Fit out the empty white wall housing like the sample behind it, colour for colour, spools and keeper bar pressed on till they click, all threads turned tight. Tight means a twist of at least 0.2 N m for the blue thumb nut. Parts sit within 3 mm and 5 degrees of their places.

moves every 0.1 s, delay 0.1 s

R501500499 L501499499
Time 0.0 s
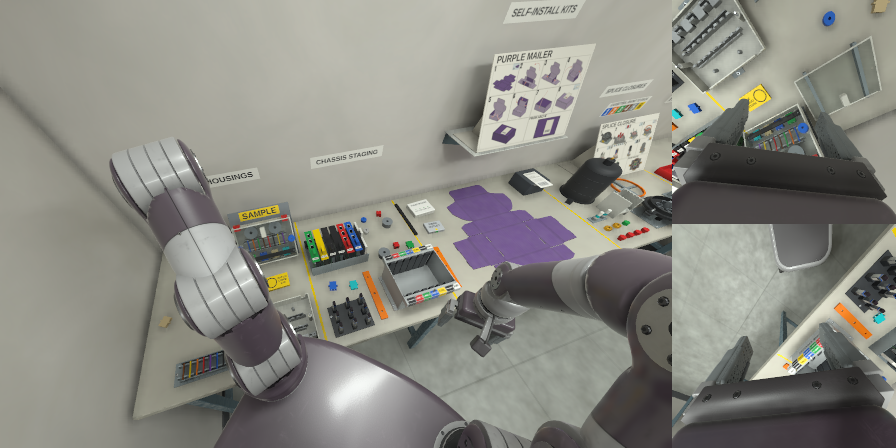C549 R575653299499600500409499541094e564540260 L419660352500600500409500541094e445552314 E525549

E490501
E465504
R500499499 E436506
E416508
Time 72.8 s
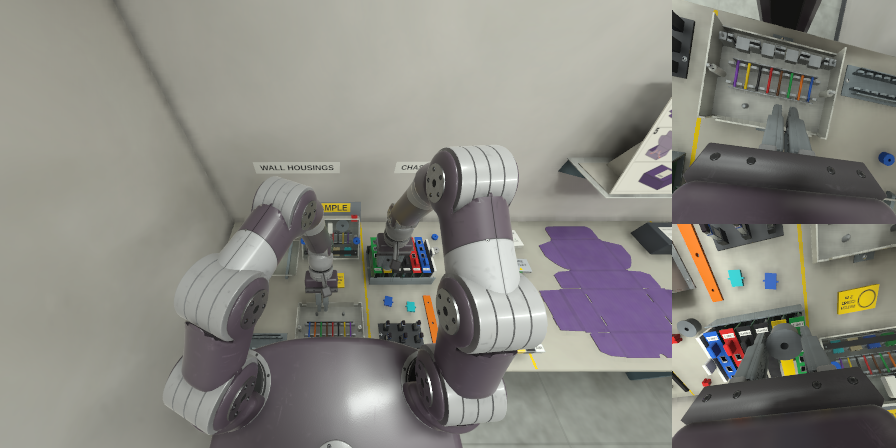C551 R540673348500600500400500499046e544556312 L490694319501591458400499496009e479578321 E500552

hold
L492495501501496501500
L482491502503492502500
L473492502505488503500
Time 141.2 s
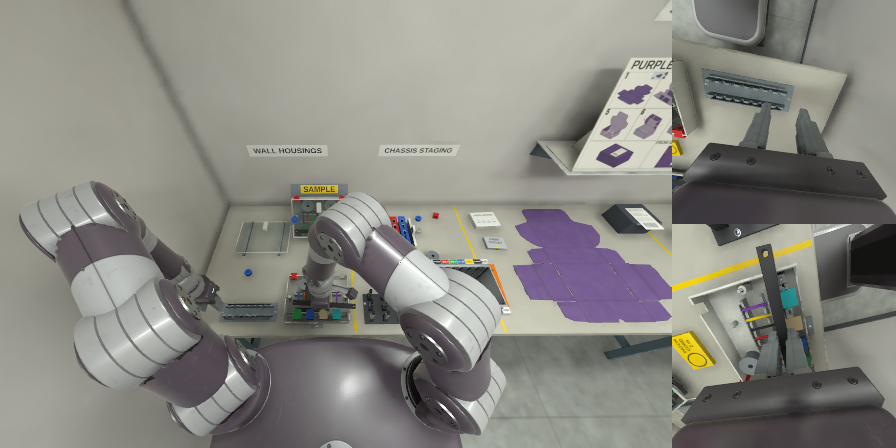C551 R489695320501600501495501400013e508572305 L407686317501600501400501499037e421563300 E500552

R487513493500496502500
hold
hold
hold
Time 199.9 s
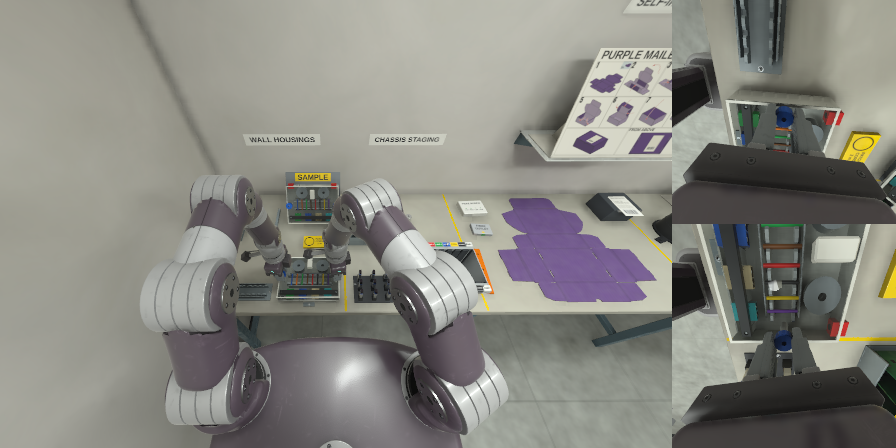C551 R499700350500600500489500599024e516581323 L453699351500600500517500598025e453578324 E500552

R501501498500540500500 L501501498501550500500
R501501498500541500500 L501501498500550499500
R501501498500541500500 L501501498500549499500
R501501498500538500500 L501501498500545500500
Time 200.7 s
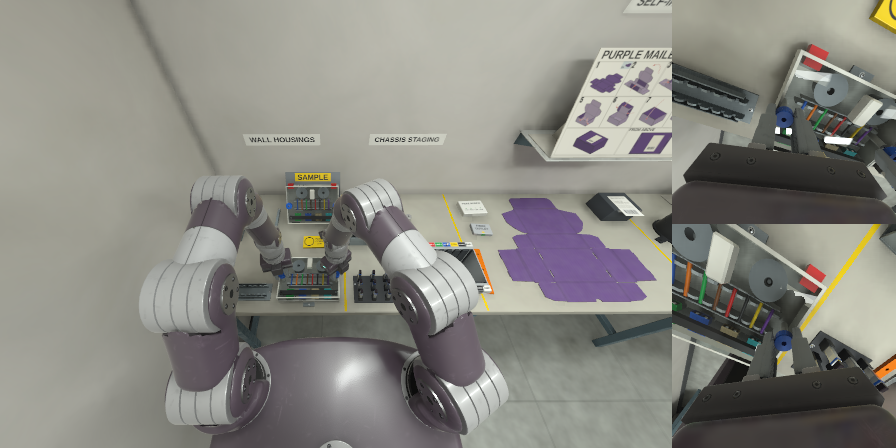C551 R499700350499600500576501565024e516581323 L453699351500600501598500522024e453578324 E500552

R501501498500500499510 L501501498499501499510
hold
hold
L501499499501500500500
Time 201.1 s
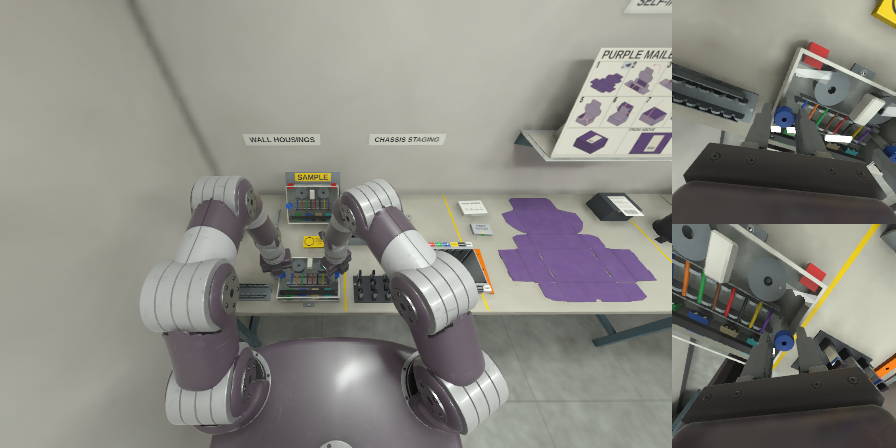C551 R499700349500600499576500565034e516581323 L454700350501600500598499521034e453578324 E500552

R501499499500488500500 L501499499501487500500
R500499499500466501500 L501499499500465501500
R500499499500450501500 L500499499499450501500
R501500499500446500500 L500499500500446500500
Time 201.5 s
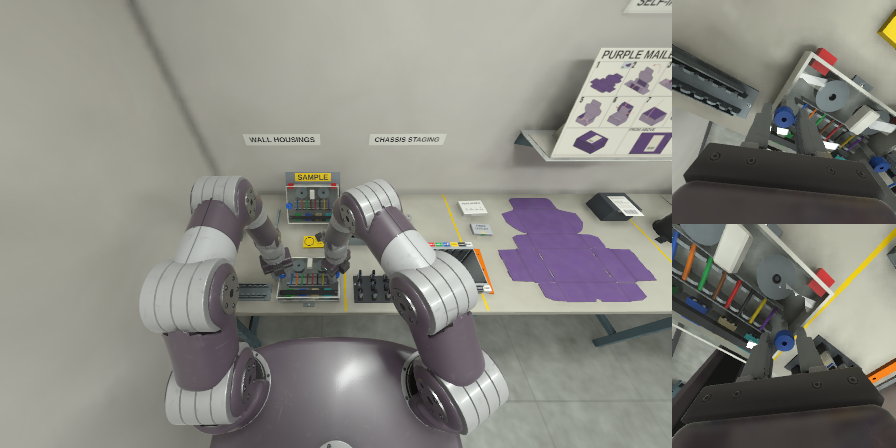C551 R499700349500600500558500581034e516581323 L454700350501600500590499544034e453578324 E500552

R501500499500445500500 L500499500500445500500
R500499499500445500500 L501499499500445500500
R500499500500445500500 L501499498499445500500
R501499499500445500500 L501499498499445500500
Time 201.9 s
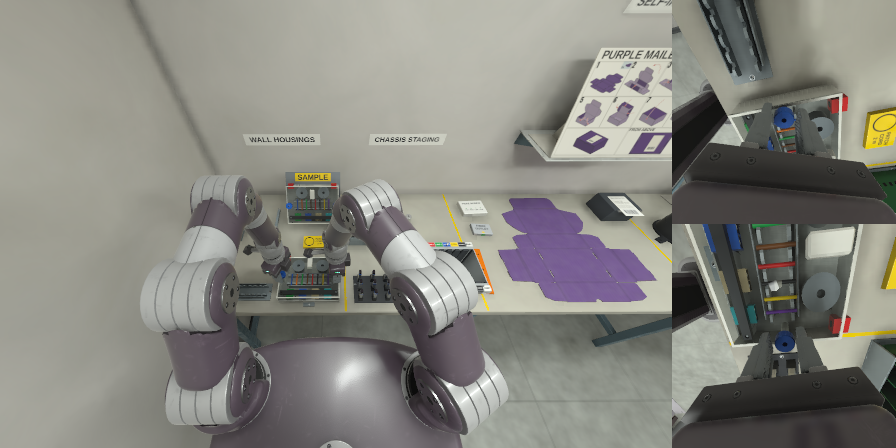C551 R499700349500600500479500598034e516581322 L454700350501600500528499596034e453578324 E500552

R501499499500446500500 L500500499499446501500
R501499499499446500500 L500500499500446501500
R500499499499445500500 L501499499500445500500
R500500499500445501500 L501499499500445500500
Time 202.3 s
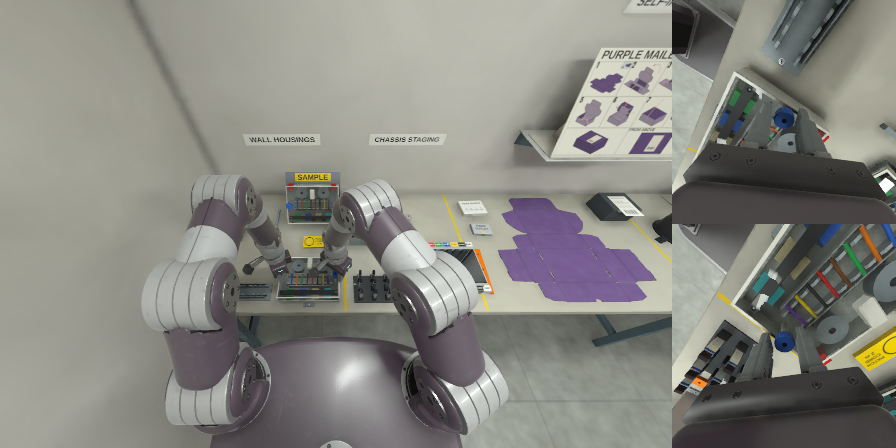C551 R499700349500600500414500551034e516581322 L453700350501600500448500585034e453578324 E500552

R501500499500445500500 L501499499499445500500
R501499499500446500500 L501499499499445500500
R500499500500445500500 L500499499500445501500
R501499500500445500500 L500499499500445501500
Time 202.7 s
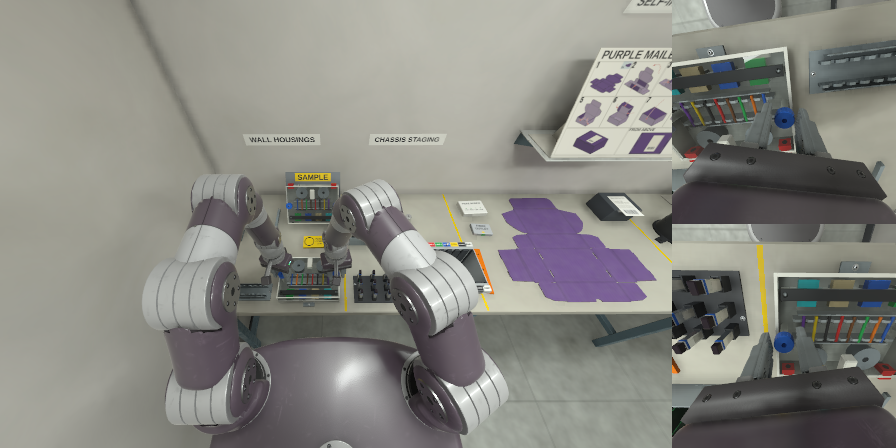C551 R499700349500600500405500470034e516581322 L454700350501600500402501518034e453578325 E500552

R501499499500445500500 L501499499500445500500
R501499499500446500500 L501499499500445500500
R500499499500446500500 L500499499500446500500
R500499499500445500500 L500499499500446500500
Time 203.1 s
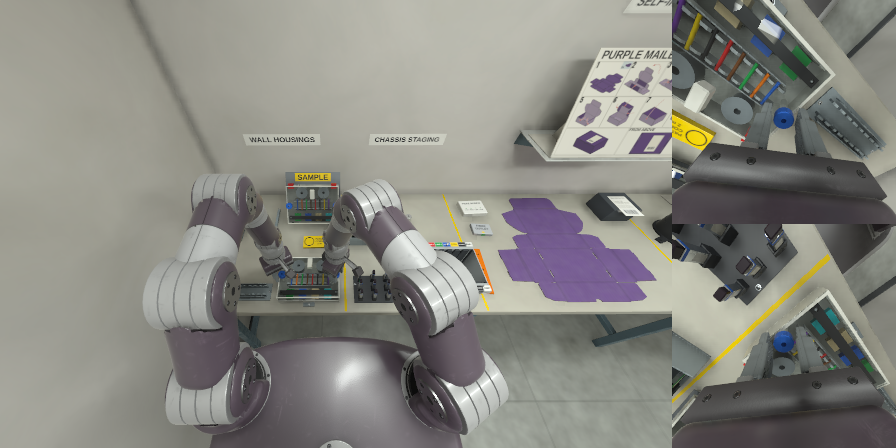C551 R499700349500600500458500409034e516581322 L454700350500600500421500439034e453578325 E500552

R500500499500445500500 L501499499500445500500
R501500499500445500500 L501499499500445500500
R501499499500445500500 L501499500500445500500
R501499499500446500500 L500499500500445500500
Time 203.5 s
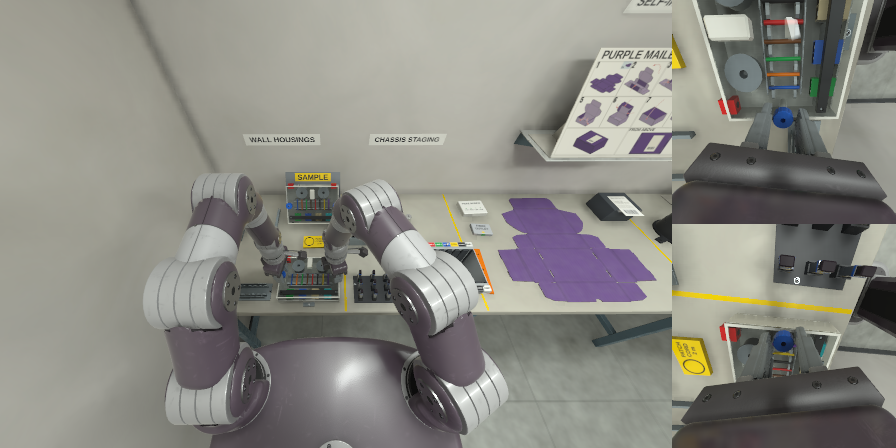C551 R499700349500600500539500408034e516581322 L454700350501600500491500400034e453578325 E500552

R500499499500446500500 L500499499499445500500
R500499499500445500500 L501500499499445500500
R501499499500445500500 L501500499500445501500
R501499499500445500500 L501499499500446501500
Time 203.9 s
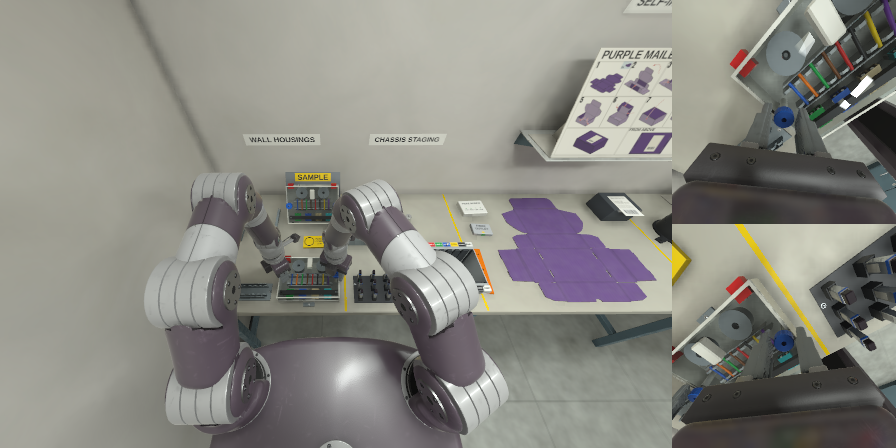C551 R499700349500600500594500467034e516581322 L454700350501600500568499427034e453578325 E500552

R501499499500458500500 L501499499500458500500
R501499499500480500500 L500499499500480500500
hold
R500500499
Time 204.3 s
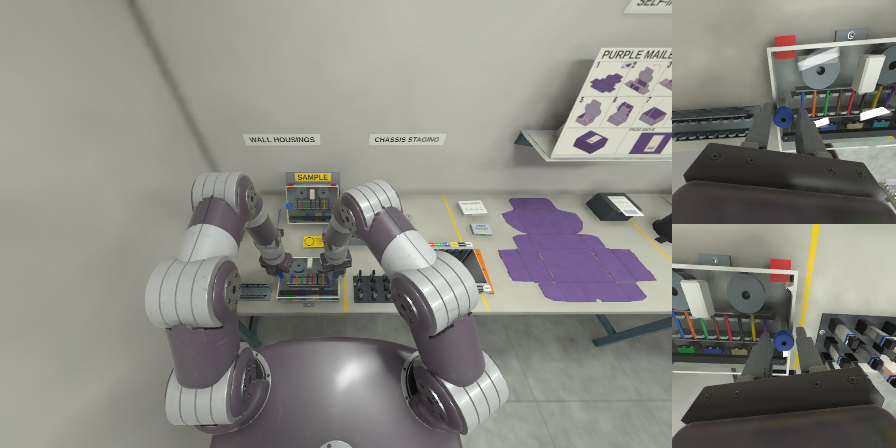C551 R499700349500600500597500525034e516581322 L453700350501600500597499477034e453578326 E500552

R500500499500500500478 L501499499500500500478
hold
hold
hold
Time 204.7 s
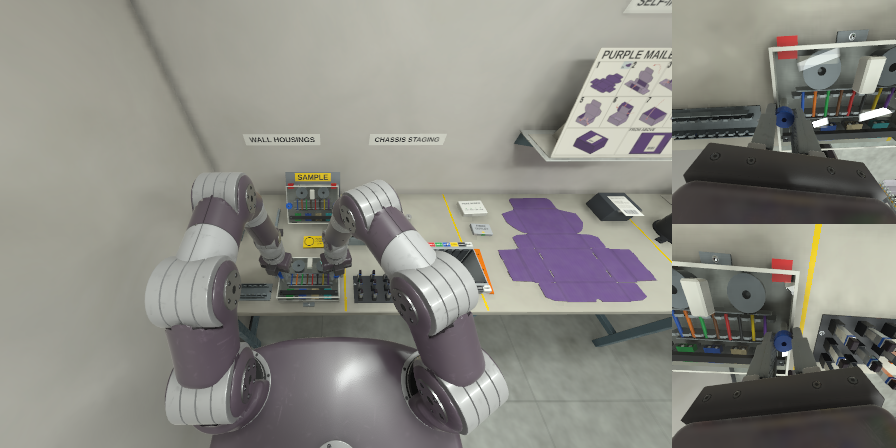C551 R499700349500600500597500526025e516581322 L453700350501600500598499478025e453578326 E500552

R500499499500513501500 L501499499500513500500
R500499499500535501500 L501499499501535500500
R500499499501550500500 L501499499501550500500
R500499499501555500500 L501499499500554500500
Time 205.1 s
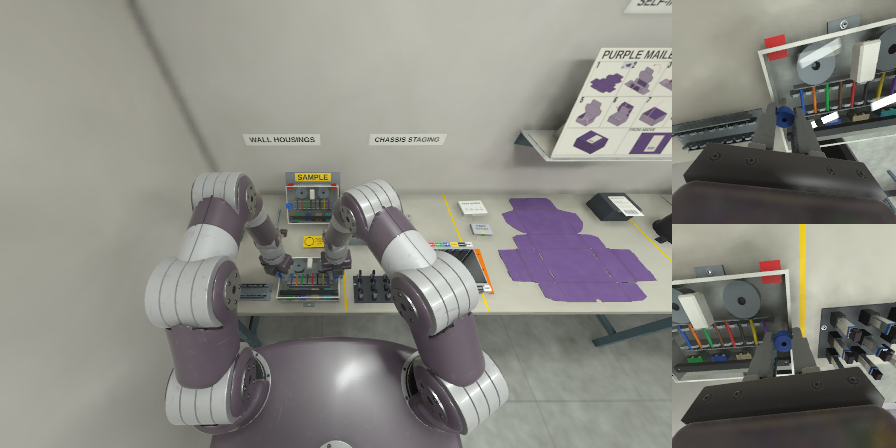C551 R499700349500600500600500502025e516581322 L453700350501600500589499455025e453578325 E500552

R501499499500555500500 L501499499500554500500
R501499499500555500500 L501499499501555499500
R501499499501555500500 L501499499501555499500
R501499499500555500500 L501499499500555500500
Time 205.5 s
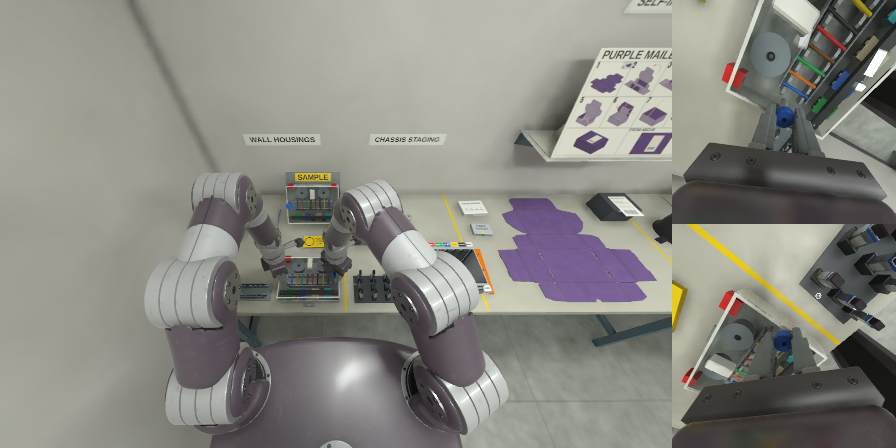C551 R499700349500600500568500427025e516581322 L454700350501600500527500404025e453578325 E500552

R501499499500555500500 L501499498500555500500
R501499499500555500500 L501499498501555500500
R501499498500555500500 L501499498501556500500
R501499498501555499500 L501499498500555499500
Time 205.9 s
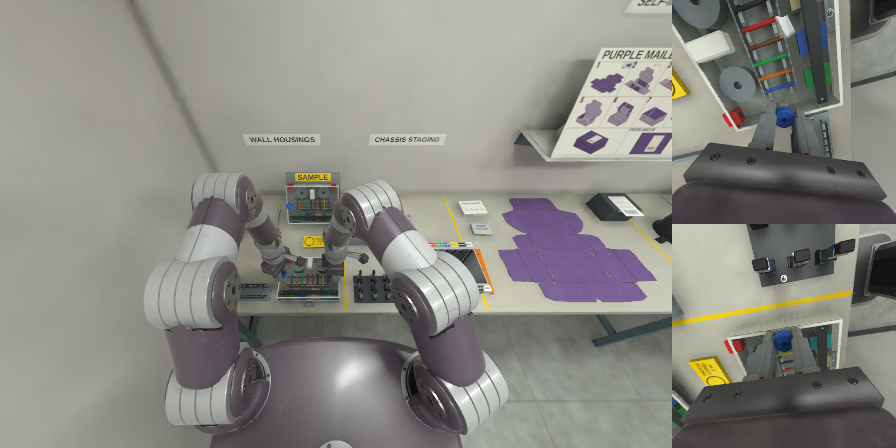C551 R499700349499600500492500400025e516581322 L453700350500600500447500415025e453578325 E500552

R501499498500555499500 L501499498500554499500
R501499498500555500500e499499504 L501499498501555499500e499501499
R501499498501555500500 L501499498501555499500
R501499498500555500500 L501499498500555500500
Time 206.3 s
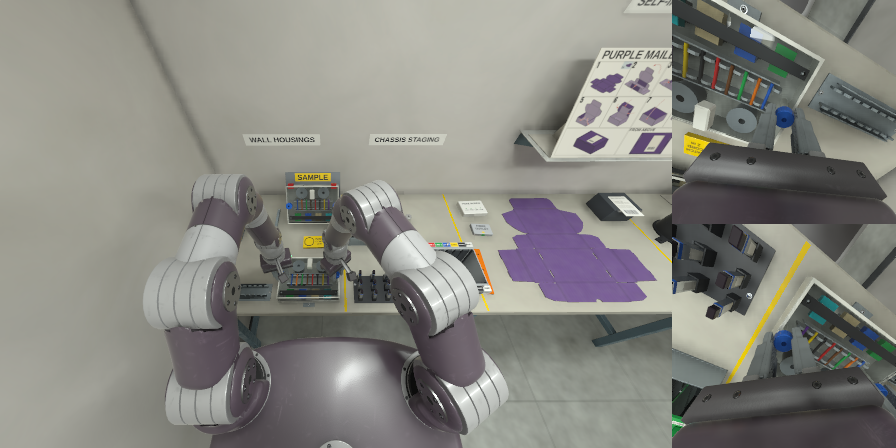C551 R499701349500600500420500439025e516581322 L453700350500600500401501483025e453579324 E500552

R501499498500555500500 L501499498500555500500
R501499498500555500500 L501499498500555499500
R501499498500555500500 L501499498500555499500
R500499498500555500500 L500499498500555499500
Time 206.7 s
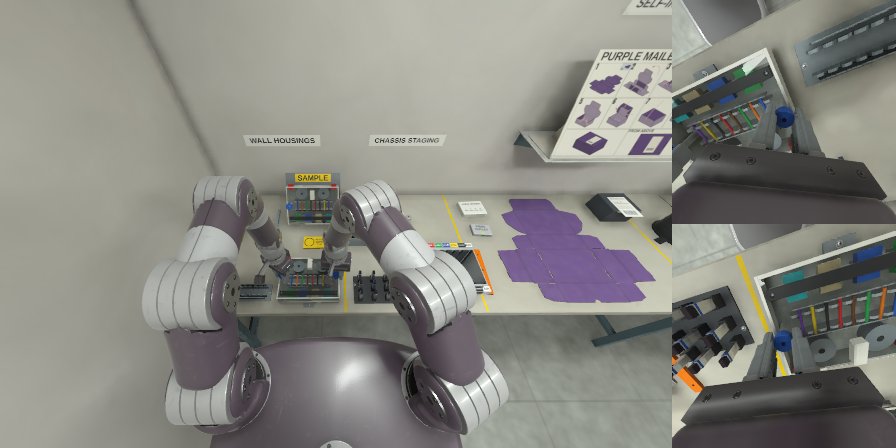C551 R499701349499600500402499518025e516582323 L454701350500600500421500561025e453579324 E500552

R500499498500555500500 L500499498500555499500
R500499498500555499500 L500499498500555499500
R500499498500555499500 L500499498500555499500
R500499498500555500500 L500499498500555500500
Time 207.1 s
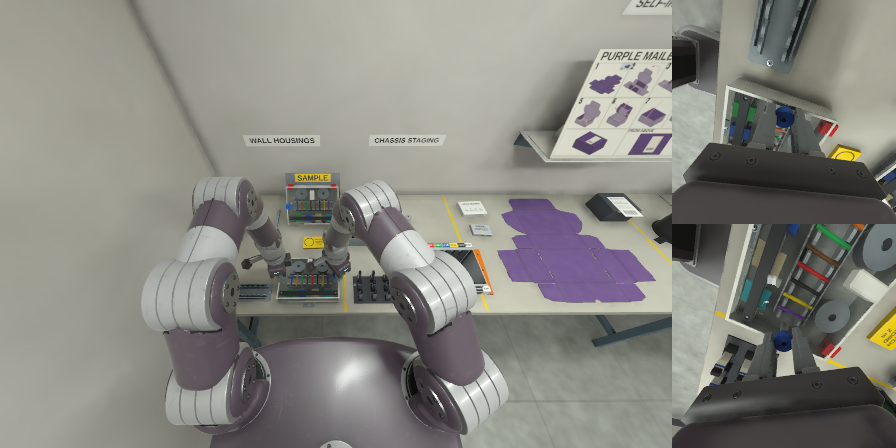C551 R499701349500600500448500585025e515582323 L453701350501600500493500600025e453579324 E500552

R500499498500555500500 L500499499501555500500
R500499498500555500500 L500499499501555499500
R500499498500555500500 L500499499501555500500
R500499498500555500500 L500499499501555500500
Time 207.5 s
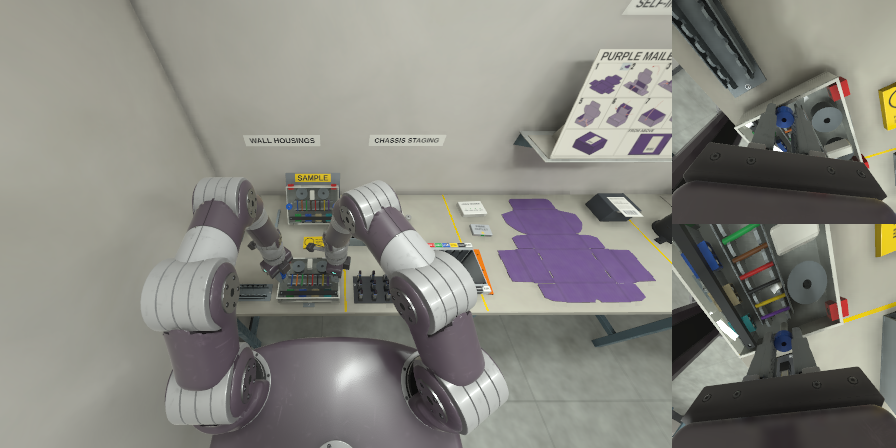C551 R499701349500600500528500596025e515582323 L453701350501600500569500572025e453579324 E500552

R500499499500542500500 L500499499501542499500
R500499499500520500500 L501499499500520499500
L501499499500505500500
R500499499500501500500
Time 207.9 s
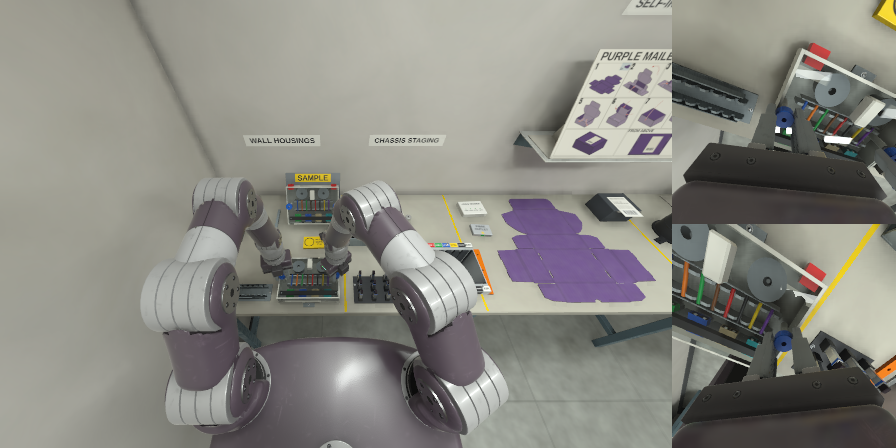C551 R499701349499600500577501564025e516582323 L453701350500600500598500521025e453580324 E500552

hold
hold
R500499499500499500510 L501499499500500500510
hold
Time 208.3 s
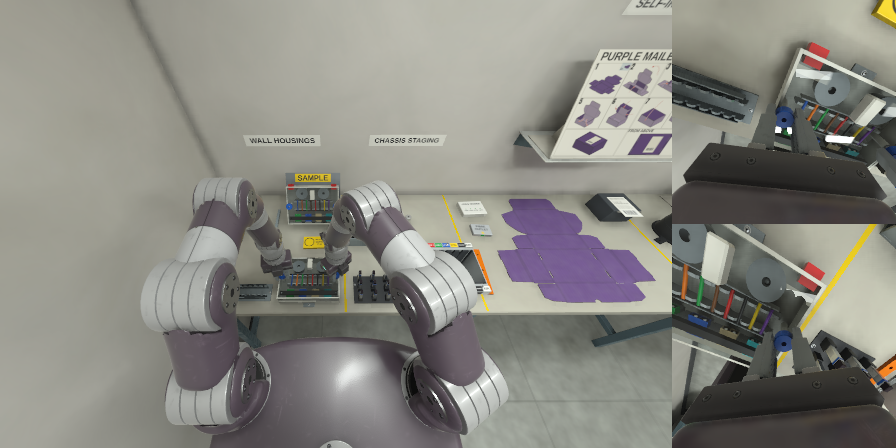C551 R499701349500600500577501563025e516582323 L453701350500600500598500521025e453580324 E500552

hold
hold
R501499499500489500500 L500499499500488500500
R501499499500468500500 L500499499500467500500
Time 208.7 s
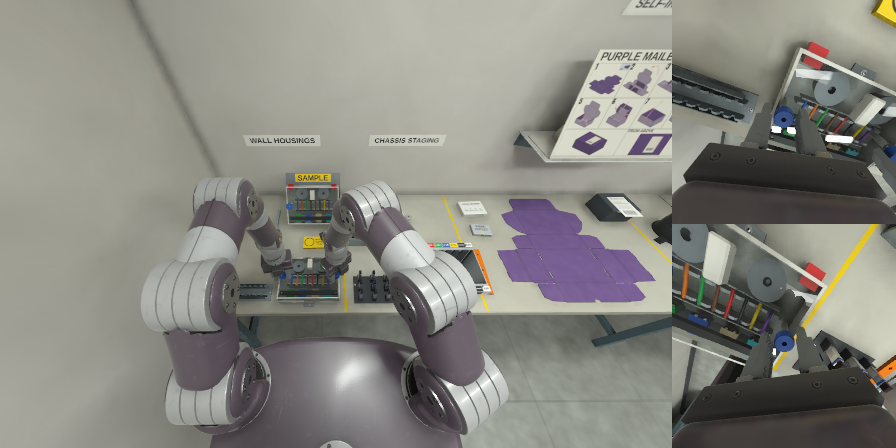C551 R499701349500600500576501566035e516582323 L454701350500600500597500523035e453580324 E500552

R500499499500453500500 L500499499500454500500
R500499499500449500500 L501499499500450500500
R501499499500449500500 L501499499500449500500
R501499499500449500500 L501499499500448501500
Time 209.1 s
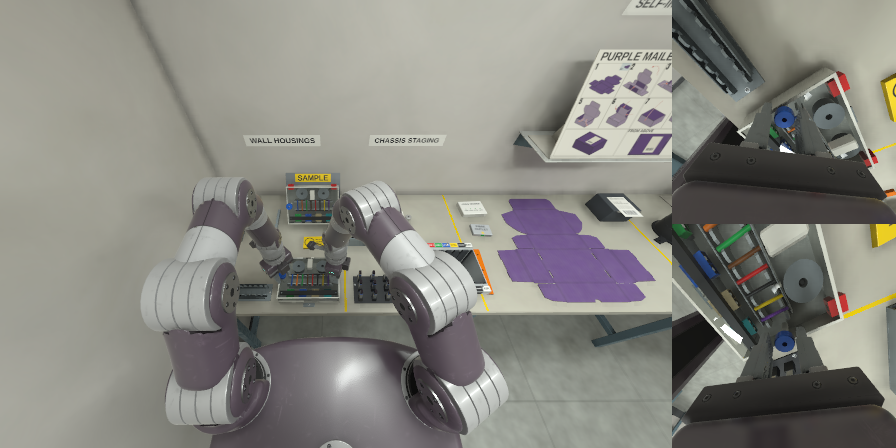C551 R499701349500600500517500599035e516582323 L454701350501600500561499579035e453579324 E500552

R501500499500449500500 L500499499500449501500
R501500499500448500500 L500499499500449500500
R500499499499448500500 L501499499499449500500
R500499499499449500500 L501499500499448500500
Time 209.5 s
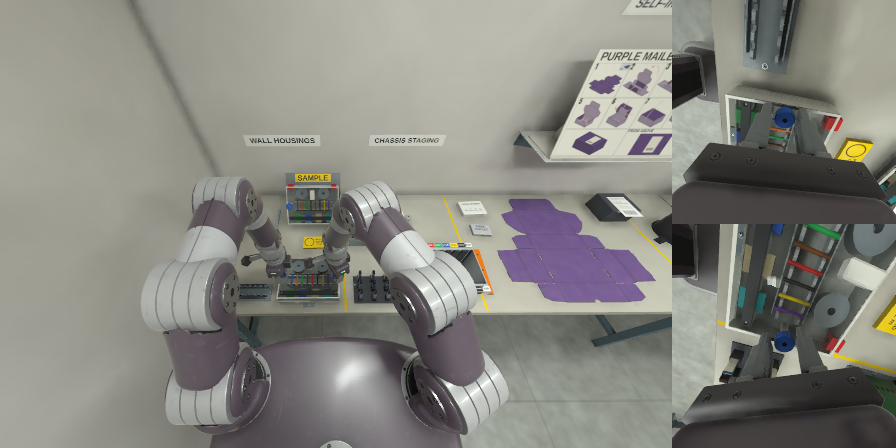C551 R499701349500600500442500582035e515582323 L453701350501600500487500599035e453579324 E500552

R501499499500449501500 L500499500500449500500
R501499499500448501500 L500499499500449500500
R501499499500449500500 L501499499500448500500
R501499499500449500500 L501499499499449501500
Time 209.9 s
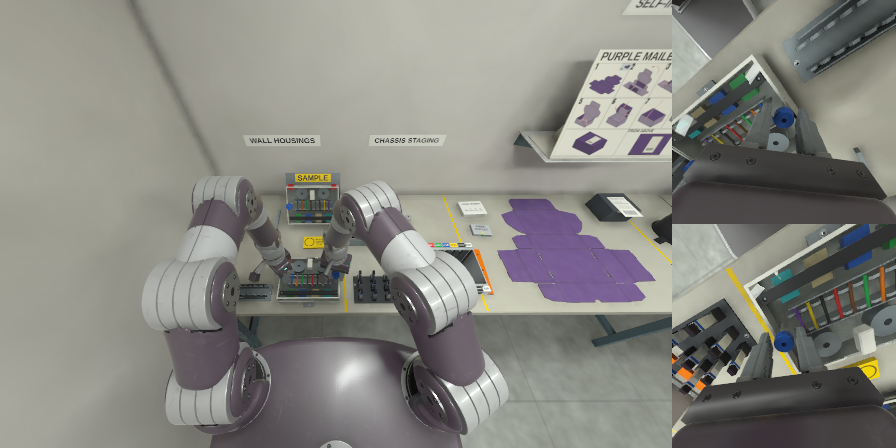C551 R499701349499600500401499517035e516582323 L453701350501600500421501561035e453579325 E500552

R500499499500449500500 L501499499499449500500
R500500499500449500500 L501499499500449500500
R501500499500449500500 L500499499500449500500
R501499499500448500500 L500499499500449500500
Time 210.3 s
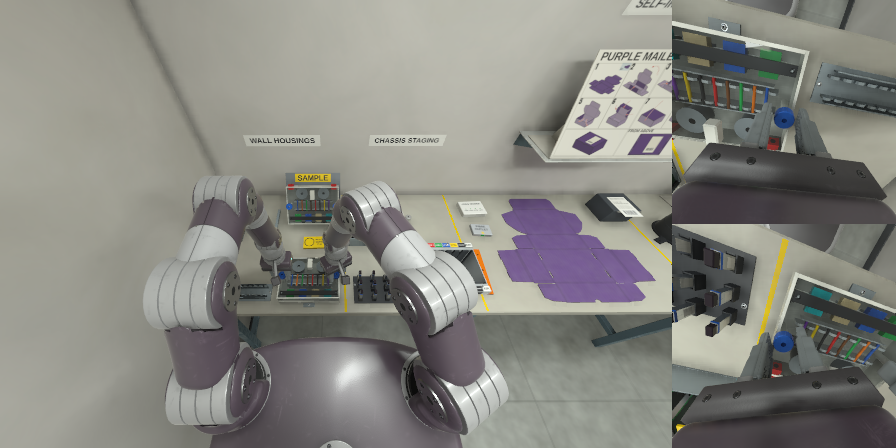C551 R499702349499600500418499443035e516582323 L454701350501600500401501488035e453579325 E500552

R501499499500448500500 L501499499500448500500
R500499499500449500500 L501499499499448500500
R500499499500449500500 L501499499499449500500
R501499499500449500500 L500499499500449501500
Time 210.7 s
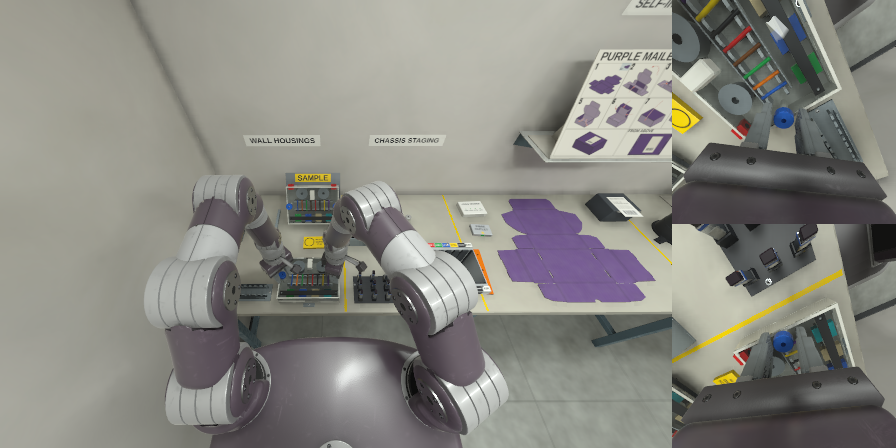C551 R499701349499600500482500402035e516582323 L454701350501600500438501421035e453579325 E500552

R501499499500449500500 L500499499500449501500
R501499499500448500500 L501499499500449500500
R500499499500448500500 L501499499500449500500
R500499500500449500500 L500499499500448500500
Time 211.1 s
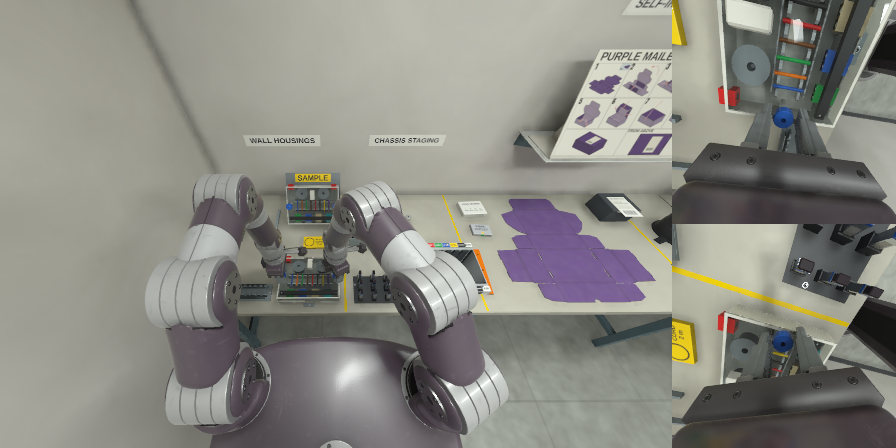C551 R499701349500600499557500418035e516582323 L454701350501600500511500401035e453579326 E500552

R500500500500449500500 L500500499500449500500
R501500499500449500500 L501500499499449500500
R501499499500449501500 L501499499499449501500
R501499499500449501500 L501498499500449501500
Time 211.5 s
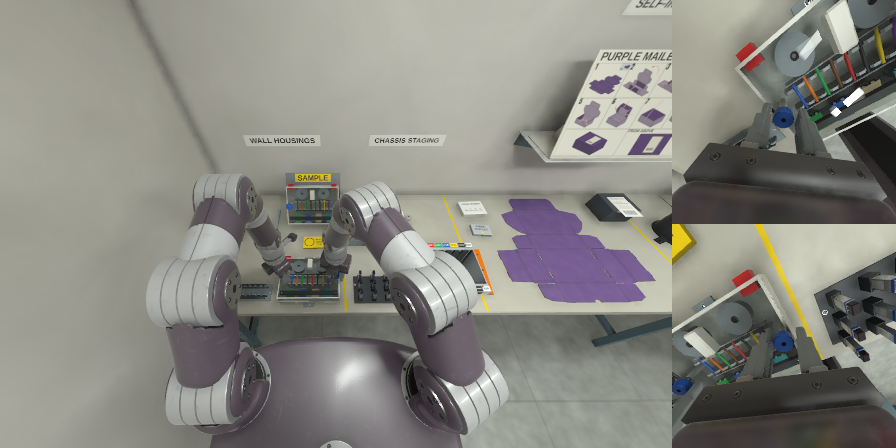C551 R499702349500600500598500481035e516582323 L454701350501600500578499437035e453579326 E500552

R501499499500460500500 L501499499500460500500
R500499499500481500500 L500499500500481500500
L500499500
hold
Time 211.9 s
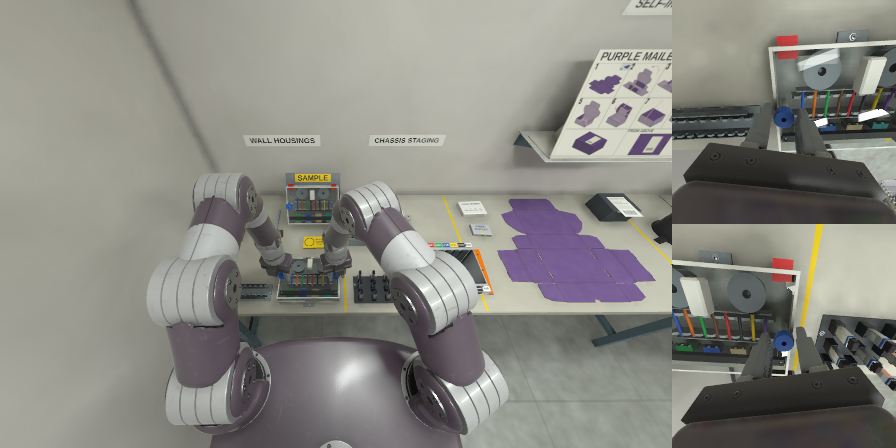C551 R499701349500600500596500527035e516582323 L453701350501600500598499479035e453579326 E500552

R501499499500500500477 L501499499500500500478
hold
hold
hold
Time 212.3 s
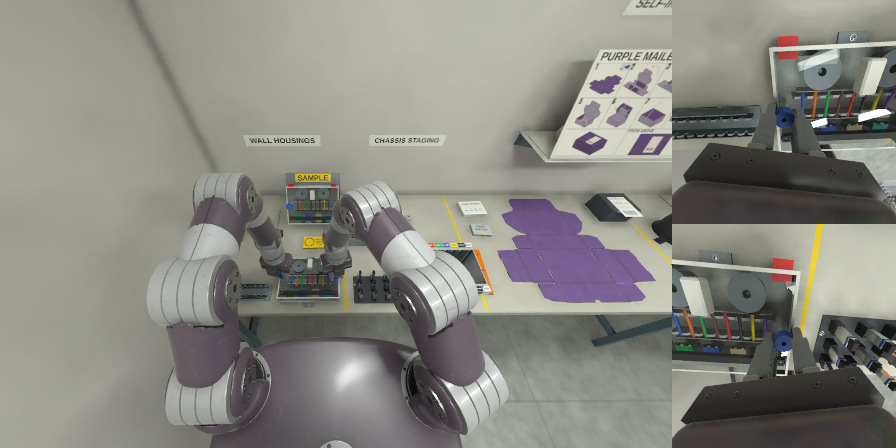C551 R499701349500600499596500527025e516582323 L454701350501600500598499479025e453579326 E500552

R500499499501513500500 L501499499501513500500
R500499499501535500500 L501499499501535500500
R500499499500550500500 L501499499501550500500
R500499499500555500500 L501499499501555500500
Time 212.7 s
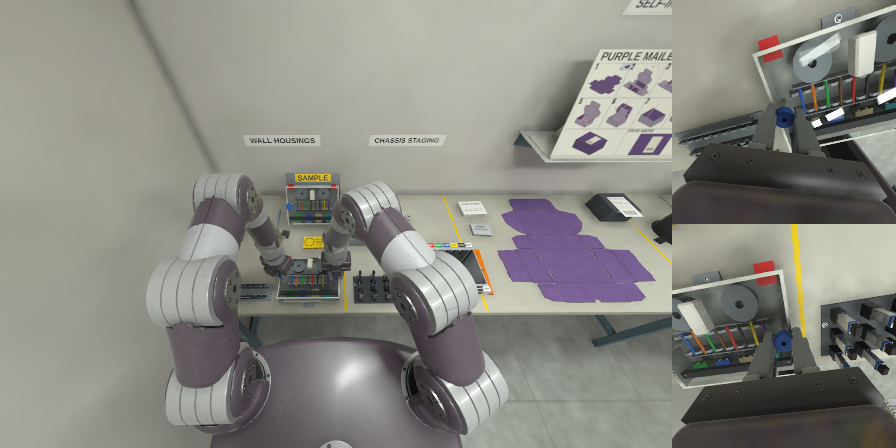C551 R499701349500600500600500493025e516582322 L453701350501600500585499447025e453579326 E500552

R501499499501555500500 L501499499501555500500
R501499499501555500500 L501499499500555500500
R501499499500555500500 L501499499500555500500
R501499499500555500500 L501499499501555499500
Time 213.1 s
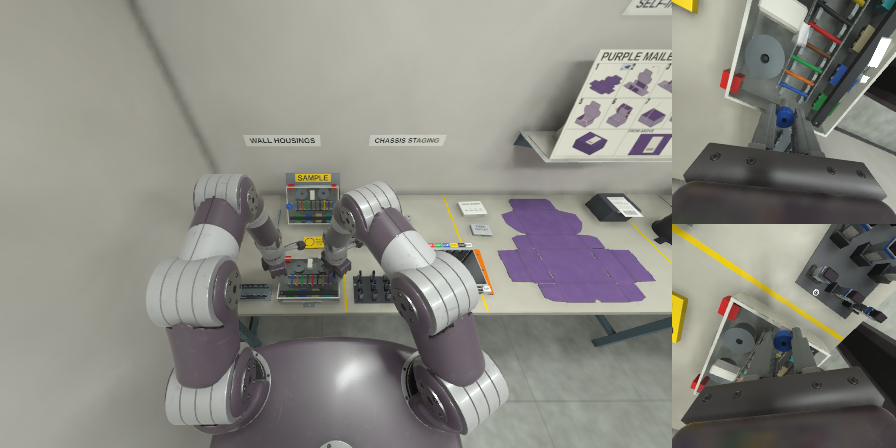C551 R499701349500600500562500421025e516582322 L454701350500600500517500402025e453579326 E500552

R501499499500555500500 L501499498501555499500
R501499499500555500500 L501499498501555500500
R501499498500555499500 L501499498500555500500
R501499498500555499500 L501499498500555500500
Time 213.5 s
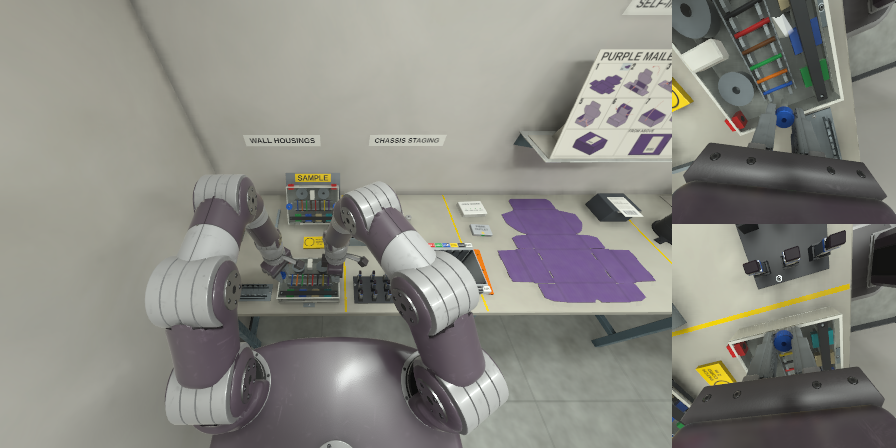C551 R499702349499600500483500402025e516582322 L453701350500600500439500421025e453579325 E500552

R501499498500555500500 L501499498500555499500
R501499498501555500500 L501499498500555499500
R501499498500555499500 L501499498501555499500
R501499498500555499500 L501499498501555499500
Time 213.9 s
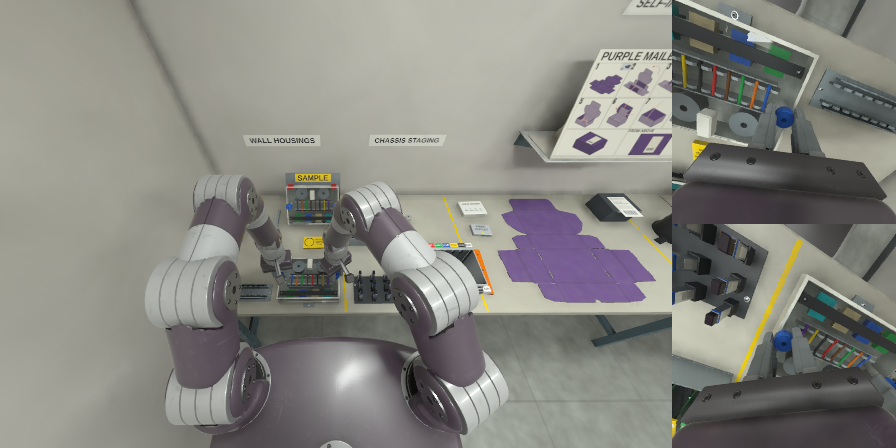C551 R499702349499600500415499447025e516582322 L453701350500600500400500493025e453579325 E500552

R501499498500555500500 L501499498500555499500
R501499498500555500500 L501499498500555499500
R501499498500554499500 L501499498500554499500
R500499498500555499500 L501499498500554499500
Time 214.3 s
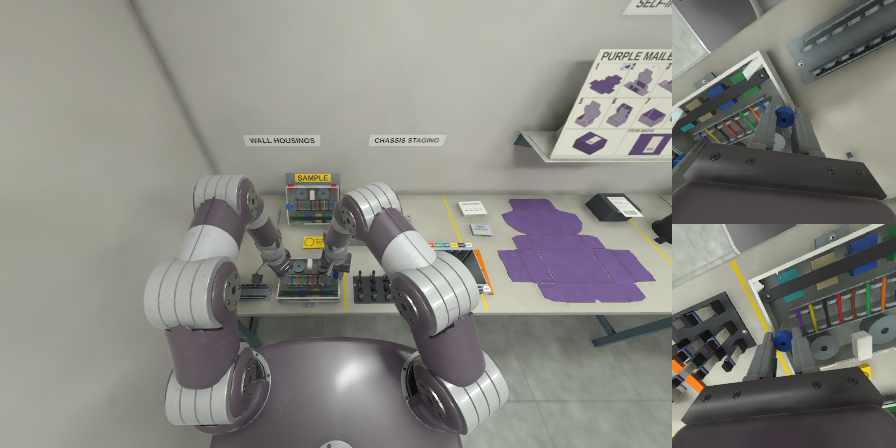C551 R499702349499600500404499527025e516582322 L453701350500600500428500569025e453579325 E500552

R500499498500555499500 L500499498500555499500
R500499498500555499500 L500499498500555499500
R500499498500555500500 L500499498500555499500
R500499498500555500500 L500499498500555500500
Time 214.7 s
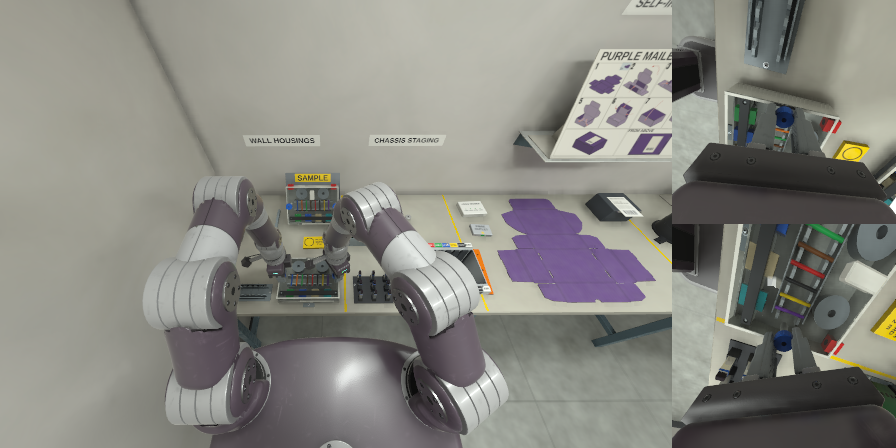C551 R499702349499600500455500590025e516582322 L453701350501600500503500600025e453579325 E500552

R500499498500555500500 L500499498500555500500
R500499498500555500500 L500499499500555500500
R500499498500555500500 L500499499501555499500
R500499499500555499500 L501499499501555499500
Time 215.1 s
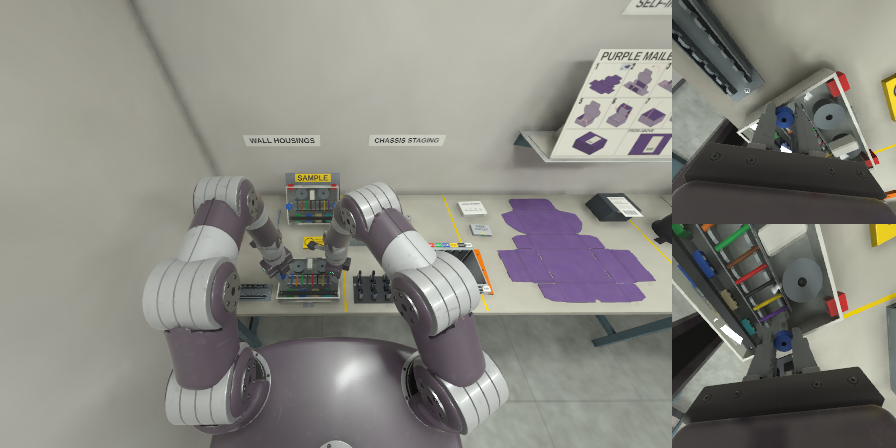C551 R499702349499600500537500593025e516582322 L453701350500600500576500565025e453580325 E500552

R500499499500542499500 L501499499501542500500
R500499499500520500500 L501499499500520500500
hold
hold
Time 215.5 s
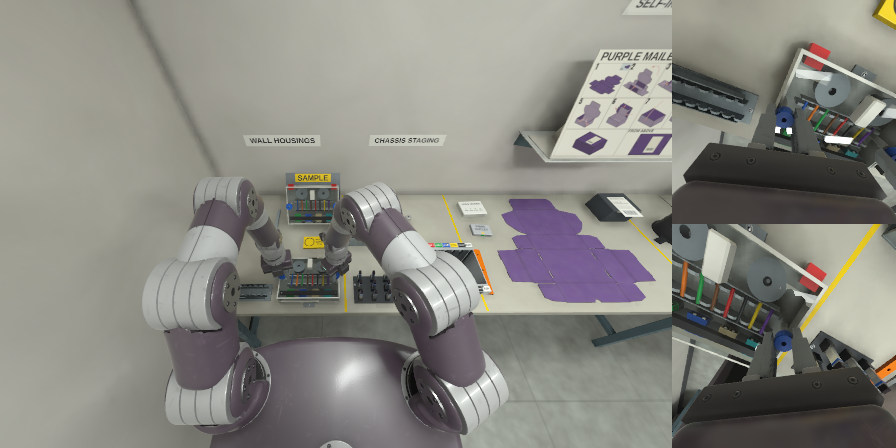C551 R500702349500600500576500565025e516583322 L454701350500600500598500521025e453580325 E500552

R500499499500500500510 L501499499500500499510
hold
hold
hold
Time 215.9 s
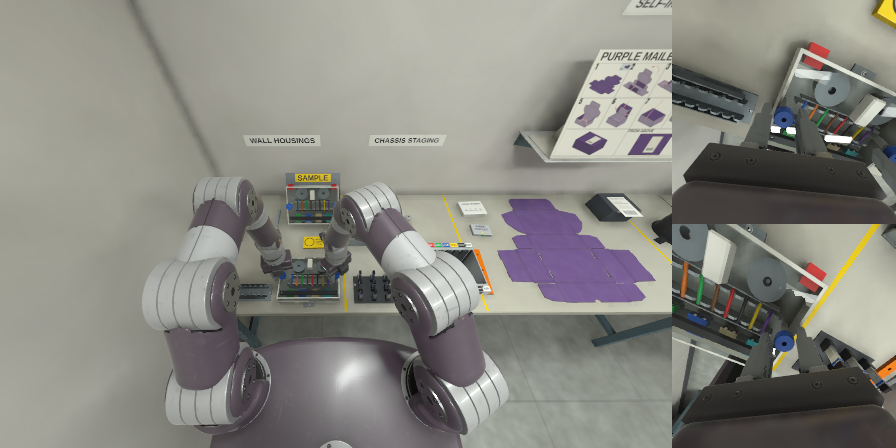C551 R499702349500600499576500565035e516583322 L454701350501600500598499521035e453580325 E500552

R501499499501496500500 L500499499500496500500
R501499499500477500500 L500499499500477501500
R500499499500456500500 L501499499500456501500
R500499499500447500500 L501499499500447500500
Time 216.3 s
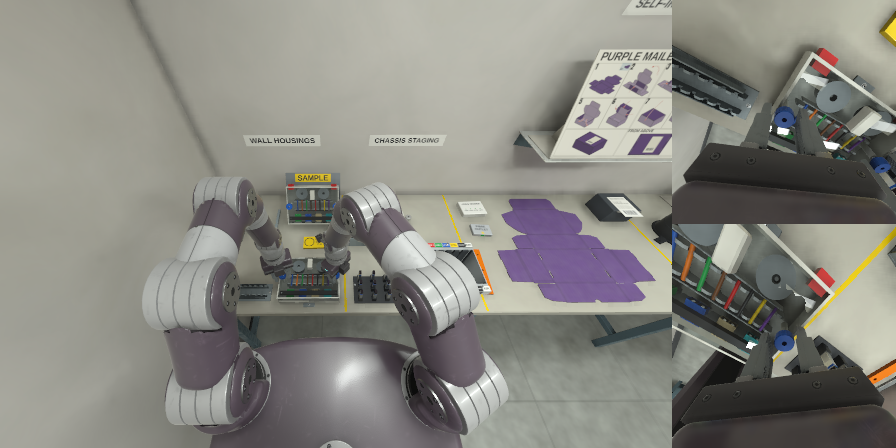C551 R499702349500600500559500581035e516583322 L454701350500600500590500544035e453580325 E500552

R501499499500445500500 L500499499500445500500
R501499499500445500500 L500499499500445500500
R500499499499445500500 L501499499500445500500
R500499499499445500500 L501499499499445501500
